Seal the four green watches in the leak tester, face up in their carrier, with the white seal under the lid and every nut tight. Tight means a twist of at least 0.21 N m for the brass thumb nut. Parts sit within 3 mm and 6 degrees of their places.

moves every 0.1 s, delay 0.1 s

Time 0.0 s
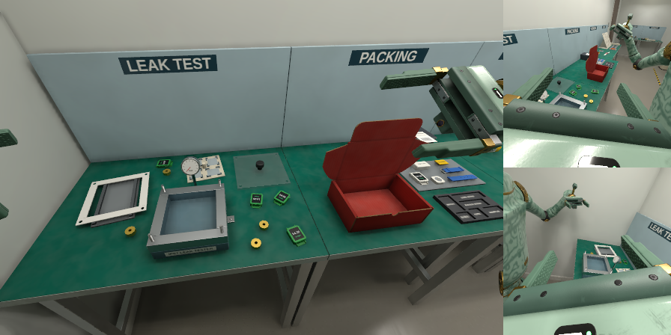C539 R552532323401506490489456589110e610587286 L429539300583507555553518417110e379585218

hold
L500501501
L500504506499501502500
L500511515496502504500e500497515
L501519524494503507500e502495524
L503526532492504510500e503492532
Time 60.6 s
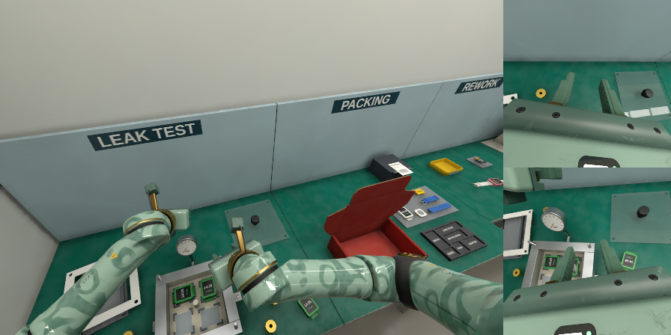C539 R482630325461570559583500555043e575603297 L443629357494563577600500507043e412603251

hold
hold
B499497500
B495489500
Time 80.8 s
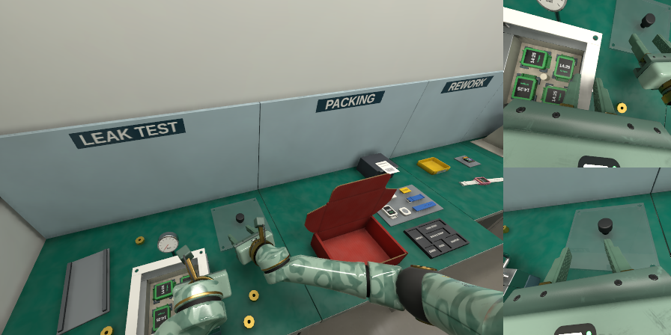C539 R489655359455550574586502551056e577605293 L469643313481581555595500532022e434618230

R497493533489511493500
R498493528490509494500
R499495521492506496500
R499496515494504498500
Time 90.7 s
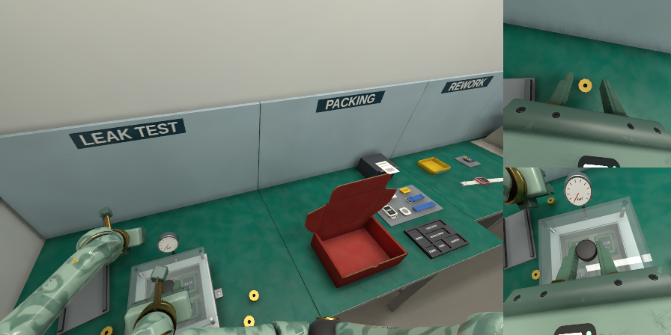C539 R449641307477570568595501531031e533613273 L401658355484574565597500524046e404599250

hold
R500500499
R500501499
R500502499
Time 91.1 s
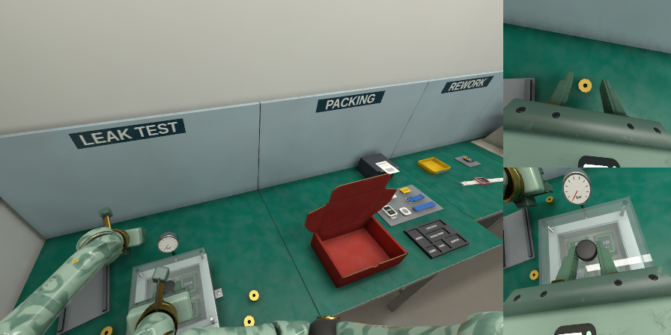C539 R450642307477570568595500531031e533613273 L401658355484574565597500524046e404599250

R501503499
R501504499
R500505499
R500504499
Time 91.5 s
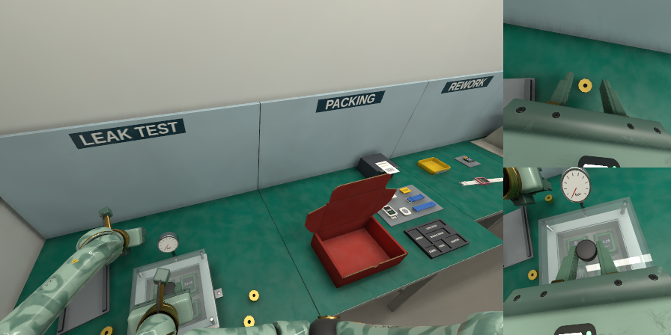C539 R450644307477570568595501531031e534614273 L401658355484574565597500524046e404599250

R500504499
R501504499
R500504499
R500504499
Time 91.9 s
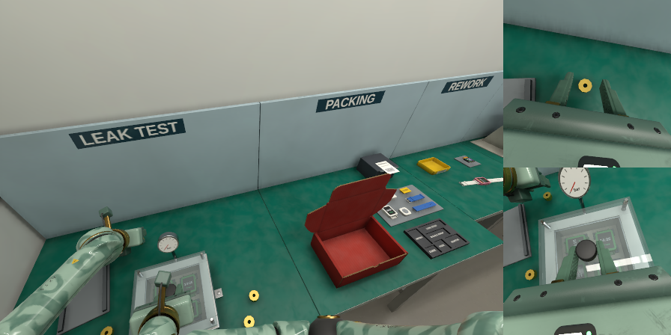C539 R450646307477570568595501531031e534614274 L401658355484574565597500524046e404599250

R500504499
R500503499
hold
R501500499
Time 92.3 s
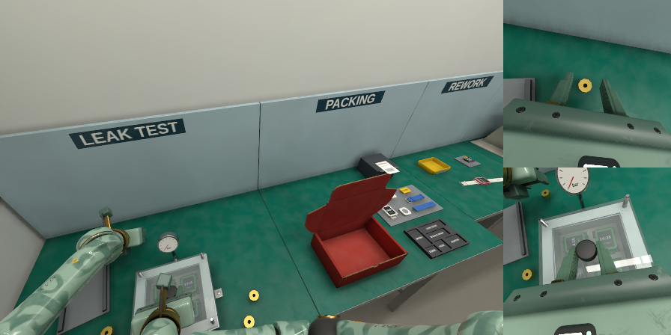C539 R450649307477570568595500531031e534613274 L401658355484574565597500524046e404599250

hold
hold
R500499499
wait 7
R500499499500500500515
R500501500 L500499500
hold
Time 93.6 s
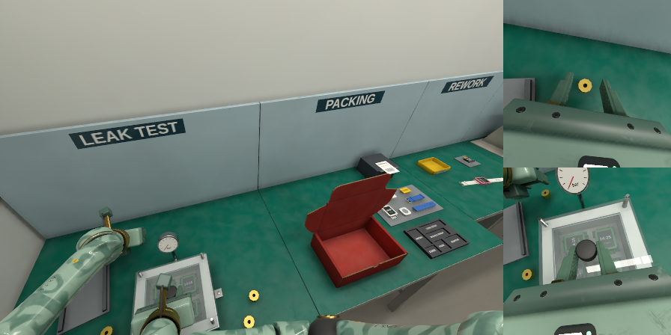C539 R449649307477570568595500531039e534613274 L401658355484574565597500524046e404599250

R501500500
R501495500 L501500500
R501490500
R500483500
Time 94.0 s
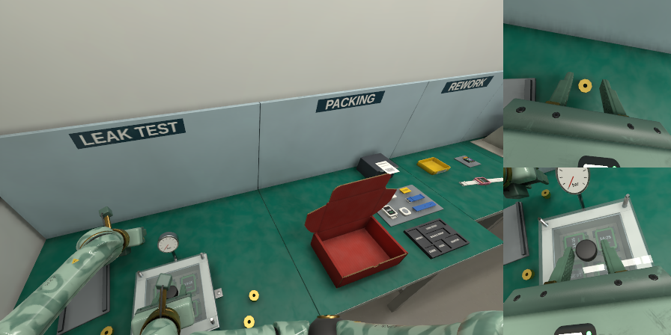C539 R450648307477570568595500531046e534614274 L401658355484574565597500524046e404599250

R500479500
R500479500
R502482499499500500500
R509486500496497500500
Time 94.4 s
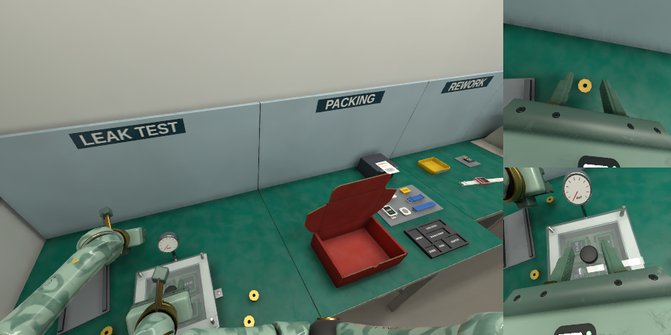C539 R450641307477570567595501532046e533614273 L401658355484574565597500524046e404599250

R517490501493493500500
R526496501490490499500
R533500499487488498500
R536503497486488496500
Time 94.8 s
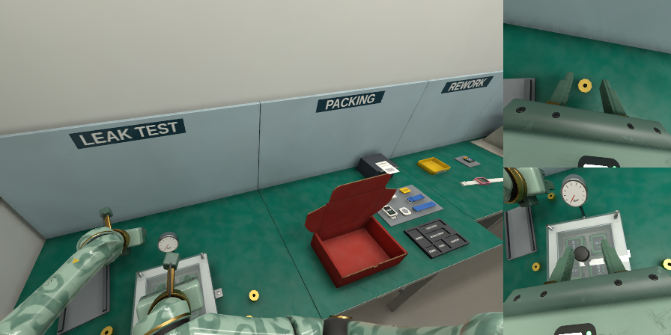C539 R456636308472576558592504540046e541615274 L401658355484574565597500524046e404599250

R538505496486488494500
R538509493486490491500
R539513492486491489500
R537518490487492487500
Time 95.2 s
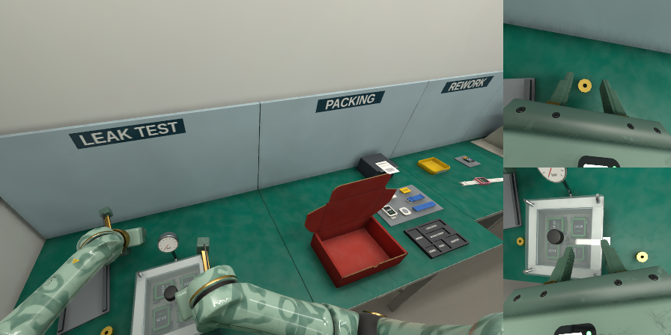C539 R471638306470588537584506554046e554617275 L401658355484574565597500524046e404599250

R536523489487493486500
R534528489487494486500
R531530489487494486500
R527529490489494487500
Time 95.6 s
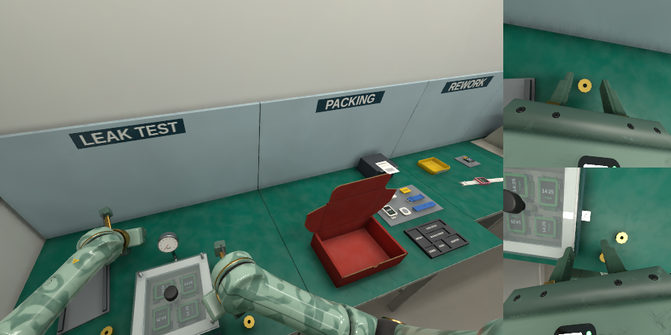C539 R486647302484597517578502562046e561617273 L401658355484574565597500524046e404599250

R521525492491495490500
R515519494493497493500
R511513496495498495500
R506506497
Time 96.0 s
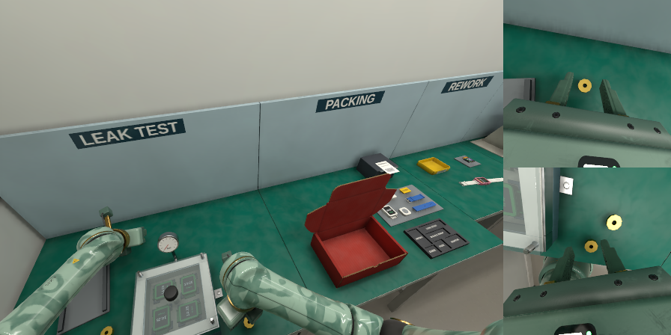C539 R496657298498600503574500567046e563617273 L401658355484574565597500524046e404599250

R502502499
hold
hold
R501508498500503500500 L500508501
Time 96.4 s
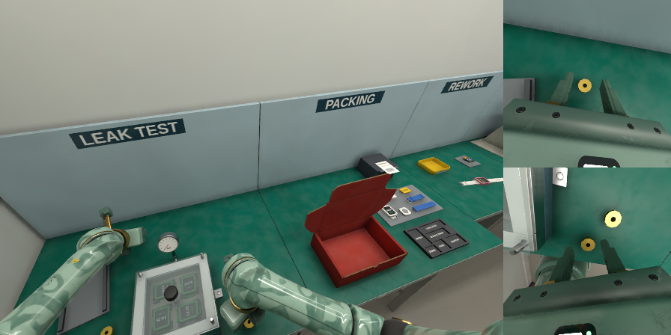C539 R497659298500600500573500568046e564617273 L401658355484574565597500524046e404599250

R503516497499506500500 L500516503
R503519497499506500500 L500519503
R502517498500504500500 L500516502
R501513498 L500512500
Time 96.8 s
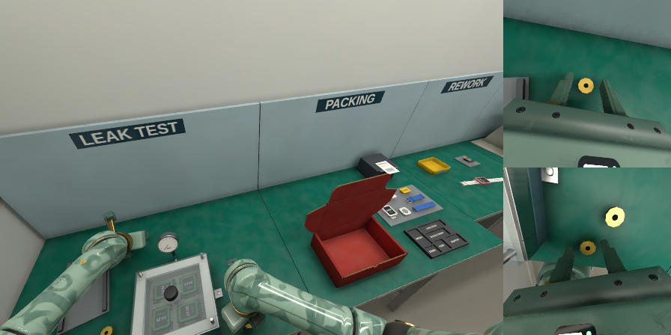C539 R498665297500600500578500563046e565617272 L401664356484574565597500524046e407599252

R501509499 L499508500
R501505499 L500505500
R500502500 L501501500
R500500500
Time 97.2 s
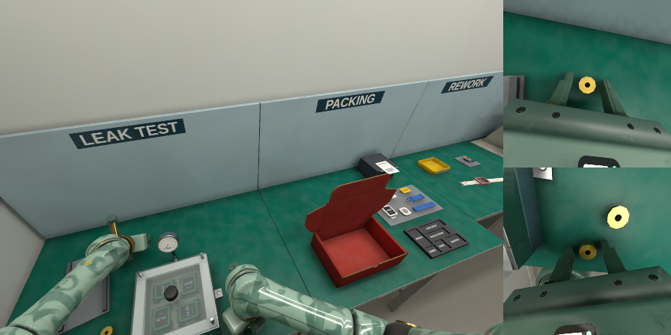C539 R498669296500600500578500562046e566617272 L401667357484574565597500524046e409599254

hold
hold
R500500500500500500469 L500500500500500500469
hold
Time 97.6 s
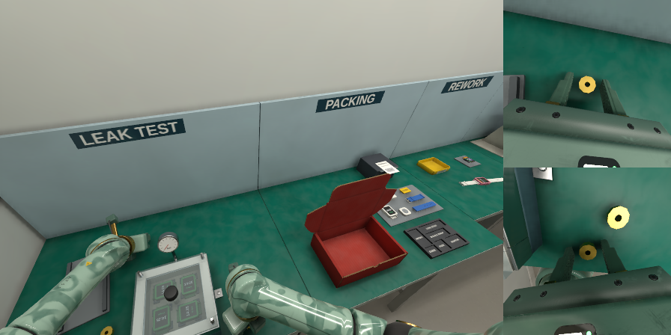C539 R498669296500600500578500562045e566617272 L401667357484574565597500524046e409599254

hold
R500499499
hold
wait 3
R496488499498498502500 L504489493
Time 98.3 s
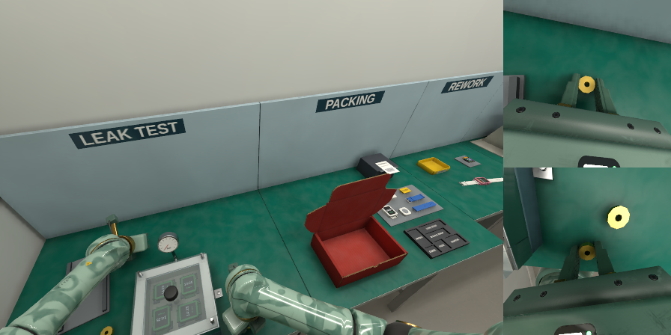C539 R498669296500600500578500562026e566617272 L401667357484574565597500524026e409599254

R491476497496495503500 L508478485499500499500
R486466494495493503500 L512469476499499498500
R482461492495492502500 L515464471499499498500
R477462492498492501500 L518464468499498499500
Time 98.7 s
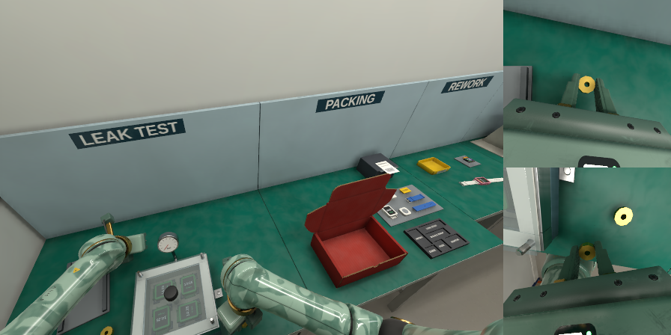C539 R494659295496600494573507568026e564617274 L405658350485575564597499525026e404601246

R474467492501493499500e474493522 L519465468499498500500e493508472
R474476493503495498500e477489529 L521470466500497501500e498509473
R477484494504497498500e479487528 L521475465501496501500e500509474
R482491495504498498500e483489521 L520483468501496501500e503509477
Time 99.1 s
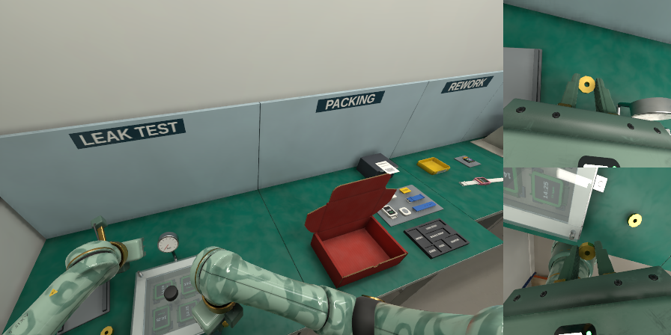C539 R483646292498600496567504574026e553614282 L413644336482575563596499528026e400604234

R488494497503499498500e488492514 L517491473501497501500
R494497499502499499500e494496507 L513497480
L509500486500499501500
L505501493
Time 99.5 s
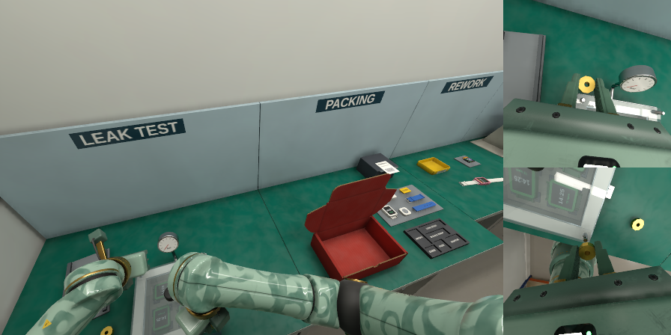C539 R479644291501600500565500576026e547611288 L419641326479574564595500532026e401607225

hold
hold
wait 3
R501500499
hold
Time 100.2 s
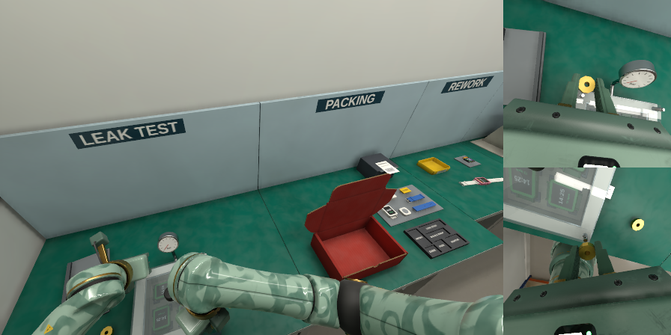C539 R479644291500600500565500576026e547611288 L420641325478574563595500532026e402608224

hold
hold
R499500500 L501500498
R498501501 L501500496
R498501502e499498503 L501501494
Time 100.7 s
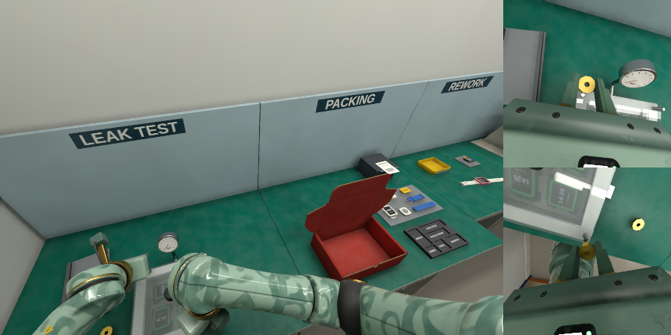C539 R479645291501600500565500576026e548611288 L420641324478574563595500532026e402608224

R497501503500500501500e500498504 L502501494
R497500503e500498504 L502501494
R497501502e499498504 L502501494
R498502502e500497505 L502501494
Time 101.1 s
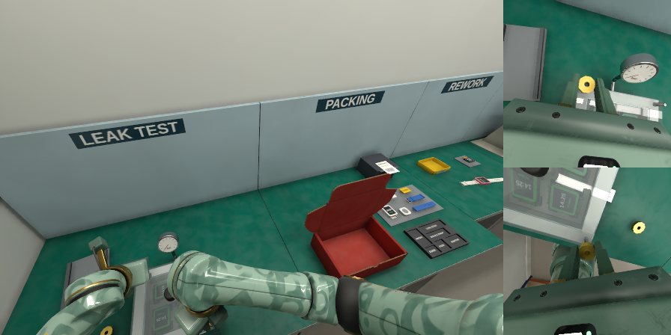C539 R478645292500600500566500576026e547610289 L421642322478574563595500532026e402608222

R498502501e500498504 L501503496
R499502501 L501504499
R500502500 L500504500
R500503500 L500503500
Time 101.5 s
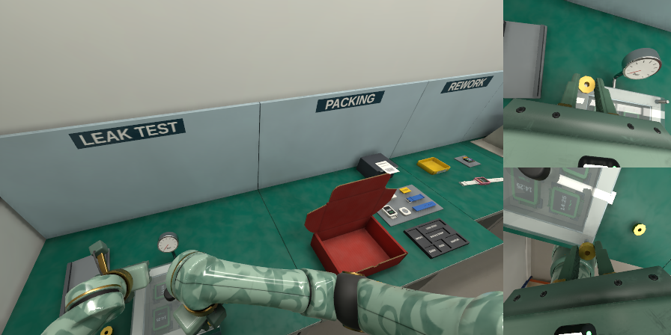C539 R477646292500600500566500575026e547609291 L421643321478574563595500532026e402608221

R500505500 L500503500
R500500500 L500499500
hold
hold
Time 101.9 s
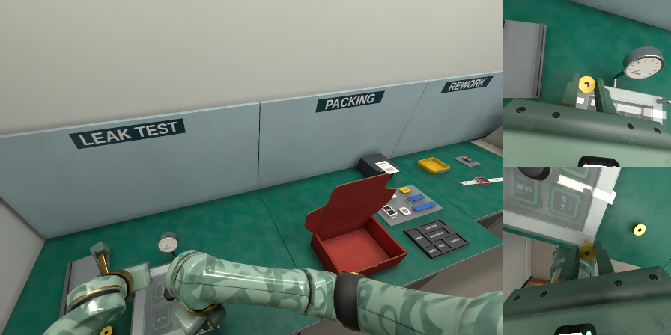C539 R477646292500600500566500576026e547609291 L421644321478574563595500532026e402608221

hold
hold
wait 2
L501501500500500499500
L501502500
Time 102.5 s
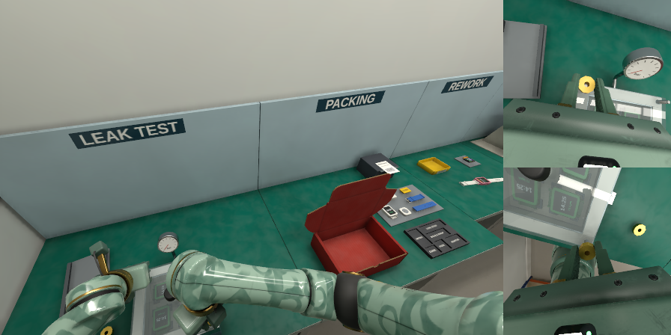C539 R477646292500600500566500575026e547609291 L421644321478574563595500532026e402608221

L500502500
L500502499
L500503499
L500504499
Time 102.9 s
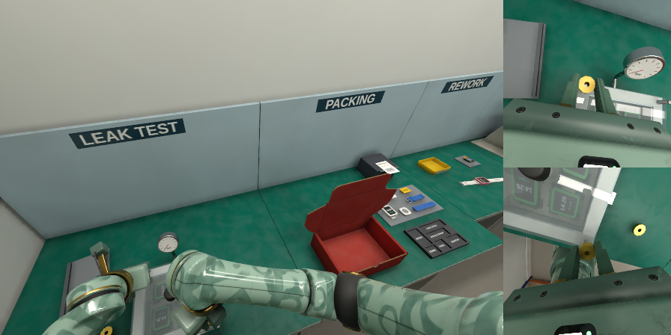C539 R477646292500600500566500576026e547609291 L421645321479574563595499532026e402608221

L500504500
L500504500
L501503500
hold
